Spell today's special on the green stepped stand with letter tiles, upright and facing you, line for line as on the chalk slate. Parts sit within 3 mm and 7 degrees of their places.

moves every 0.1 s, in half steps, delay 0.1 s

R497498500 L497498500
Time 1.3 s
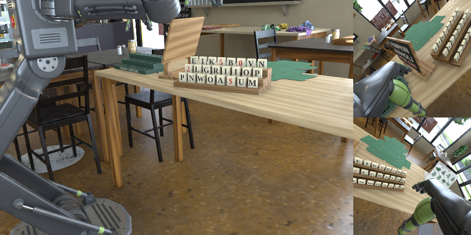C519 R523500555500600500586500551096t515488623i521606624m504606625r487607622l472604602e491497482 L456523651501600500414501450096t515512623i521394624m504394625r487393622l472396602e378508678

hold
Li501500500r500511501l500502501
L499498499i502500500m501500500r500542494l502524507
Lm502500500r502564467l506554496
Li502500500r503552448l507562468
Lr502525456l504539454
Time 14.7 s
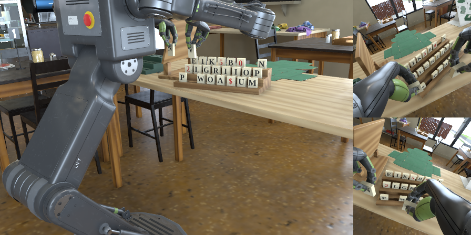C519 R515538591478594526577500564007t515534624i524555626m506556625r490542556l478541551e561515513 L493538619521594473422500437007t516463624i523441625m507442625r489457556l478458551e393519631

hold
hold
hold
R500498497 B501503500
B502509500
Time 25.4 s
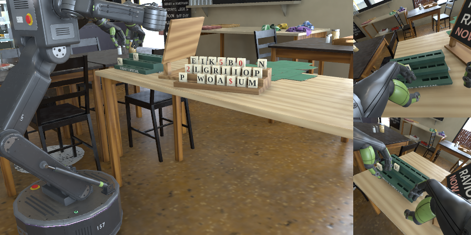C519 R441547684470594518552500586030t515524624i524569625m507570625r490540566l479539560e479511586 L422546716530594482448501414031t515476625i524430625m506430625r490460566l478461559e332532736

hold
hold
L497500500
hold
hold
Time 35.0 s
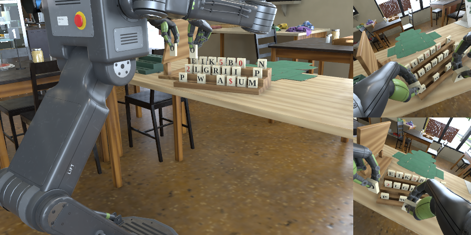C519 R514539591477594525572499569007t515536624i523558625m506557626r490543556l478542551e559511506 L493538619524594475428500431007t515463624i524441625m507441626r490457556l478458551e394523621

L490498501
hold
L503498497
hold
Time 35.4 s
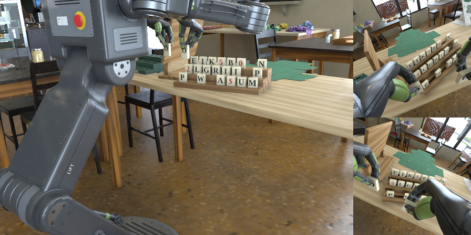C519 R508539590478594526574499567007t515536624i523558625m506557626r490543556l478542551e557511511 L488538620523594475426500433007t515463624i524441625m507441626r490457556l478458551e389523621

hold
R499500496
L500500497
hold
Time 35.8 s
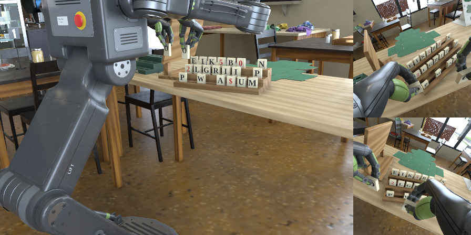C519 R508539590477594526574499567007t515536624i523558625m506557626r490543556l478542551e557511511 L488538621523594475426500433007t515463624i524441625m507441626r490457556l478458551e389523621

L502498496
hold
Rt500518494
B500502500
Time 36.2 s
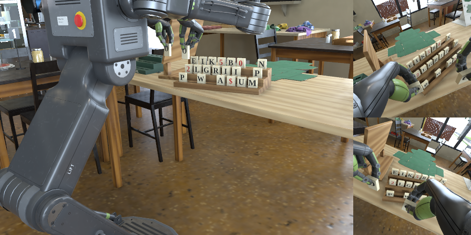C519 R508539590477594526574499567007t515536624i523558625m506557626r490543556l478542551e557511511 L489539620523594475426500433007t515463624i524441625m507441626r490457556l478458551e389523621

B502507500
Lt502482494 B504513500
B506521500
R496498504499500499500 B508528499
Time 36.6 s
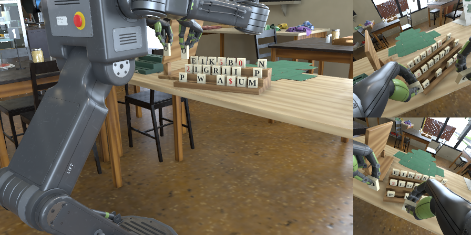C519 R507539591477594526574499567007t514536624i523558625m506558626r490543556l478542551e556511513 L488538622523594475426500433007t515463624i524441625m507441626r490457556l478458551e387523623

R494498503 B510534499
B511540499
B513546500
B514550499
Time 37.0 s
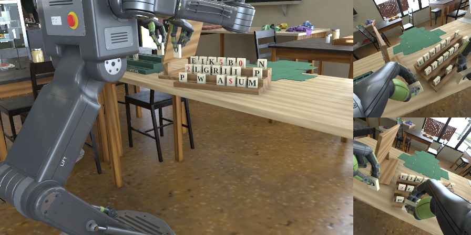C519 R498539604478594526574499567007t514536624i523558625m506558626r490543556l478542551e547511525 L479539635523594475426500433007t516463625i524441625m507442625r490457556l478458551e379523635

B515554499
B516558499
L497498500 B517560499
B518562499
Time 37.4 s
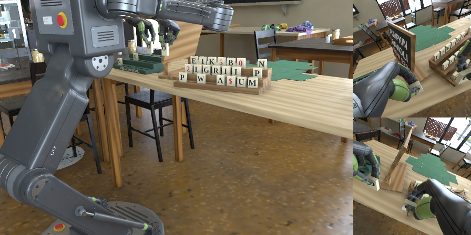C519 R484539624478594526574499567007t514536624i523558625m506558626r490543556l478542551e533511545 L465539655523594475425500433007t516463625i524441625m507442625r490457556l478458551e365523656

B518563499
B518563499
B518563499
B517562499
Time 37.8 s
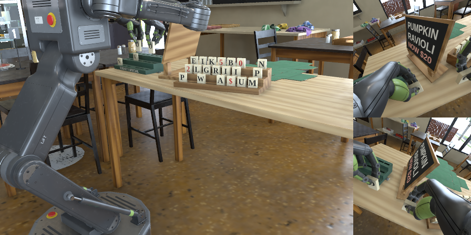C519 R468539648478594526575499566007t514536624i523558625m506558626r490543556l478542551e516511568 L449539678523594475425500434007t516463625i524441625m507442625r490457556l478458551e349523679

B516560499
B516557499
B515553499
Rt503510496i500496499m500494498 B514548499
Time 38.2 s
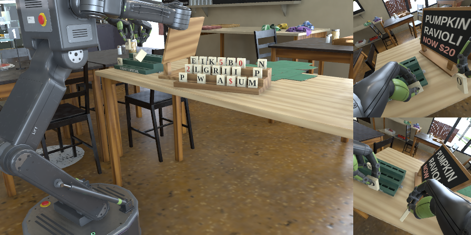C519 R452539670478594526575499566000t514545622i522553624m506553624r490543556l478542551e500511591 L433539701523594474425500434007t516463625i524441625m507442625r490457556l478458551e333523702

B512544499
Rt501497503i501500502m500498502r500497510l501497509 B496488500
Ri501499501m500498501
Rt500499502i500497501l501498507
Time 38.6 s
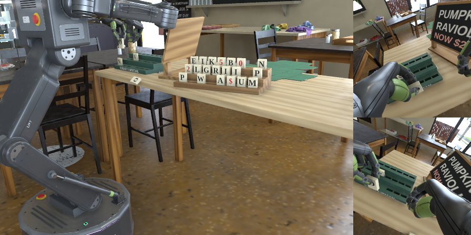C519 R441539685480595524576500566000t515544623i523554625m506552625r490542557l478541553e492511601 L423540717524593473425500434007t516463625i524441625m507442625r490457556l478458551e326523715

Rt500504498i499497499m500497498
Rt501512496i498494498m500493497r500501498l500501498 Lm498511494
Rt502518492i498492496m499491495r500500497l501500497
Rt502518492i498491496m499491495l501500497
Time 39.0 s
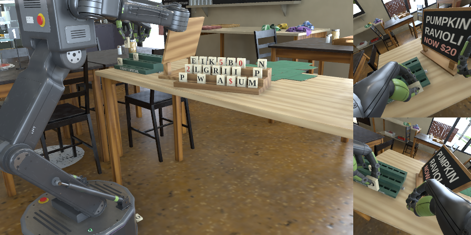C519 R451538671477593527575499566000t515543624i523552625m506551625r490540565l479539559e497511596 L433537702522595476425501434007t516463625i524441625m507442625r490457556l478458551e330523708

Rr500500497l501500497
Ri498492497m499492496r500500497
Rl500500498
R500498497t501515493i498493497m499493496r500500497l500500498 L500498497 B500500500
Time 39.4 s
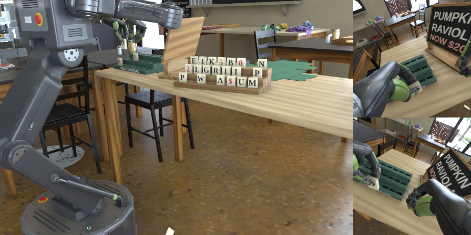C519 R447539677478594526575499566000t515545623i524551625m506550625r490540561l479539555e496511597 L428539708523594474425500434007t516464625i524441625m506442625r490457556l478458551e329523709

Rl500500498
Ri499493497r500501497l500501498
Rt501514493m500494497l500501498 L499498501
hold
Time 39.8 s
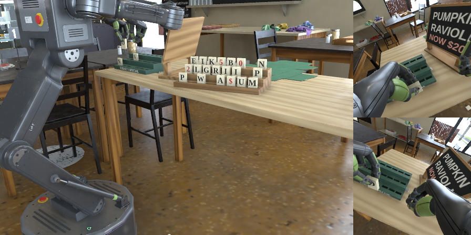C519 R447539677478594526575499566000t515546623i524552625m505549624r491540558l479540553e495511598 L428539708523594474425500434007t516464625i524441625m506442625r490457556l478458551e328523709

R503498494t501512494i498495498m500495497 L501496501
Rt500500498i499502500m501503500r499500502l500500502 L493498525
Rt499484501i501512501m500514501r499499503l500499505 L488500555500502500500
Rt499476502i501518501m500519502r500499507l500499504 L483504579t500482493i498509496m500510495
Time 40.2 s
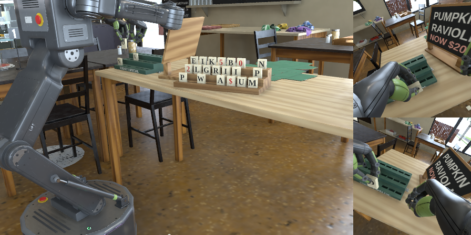C519 R447539677478594526575499566000t515547622i525552625m504549624r490541557l479540552e495511598 L428539711523594475425500434007t516464625i524441625m506442625r490457556l478458551e327522709

R499498499t499478502i501516501m500518502l501498504 L478508591500504497500
Ri499509500m501511501r500500504l501499503 L477512595
Rm501504500r500501503 L480520593501504499500
Rt500499501m501501500r500500502 L481532586
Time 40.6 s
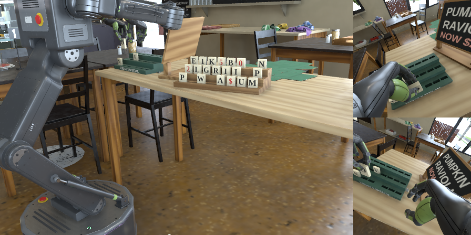C519 R447539677478594526575499566031t514524623i525570626m504569626r490540564l479538558e495511598 L423541730523594474423501436007t515464625i524442625m507442625r490457556l478458551e324521709

Rl500501501 L485544574501504499500
Rt500501501r500500501 L488558552
L492566529
Rt501501500i499499499m501499499 L497566511501502501500
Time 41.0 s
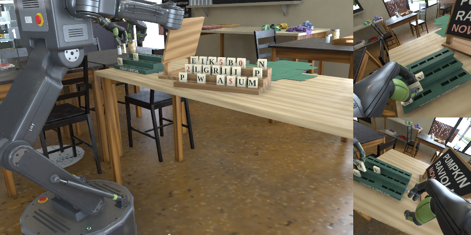C519 R447539677478594526575499566033t514523624i524570626m505571626r490540566l479539559e495511598 L420551747523594473422501438007t515464625i524442625m507442625r490457556l478458551e326523708

Rt501501500 L500558500
L502544496
L502530496
L500512497
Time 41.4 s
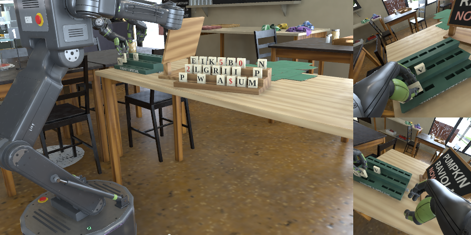C519 R447539677478594526575499566031t515524624i524569625m506569625r490540566l479539559e495511598 L420564749522594473421501439007t515464625i524442625m507442625r490457556l478458551e326528706

hold
hold
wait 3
R502498496 L502496496
hold
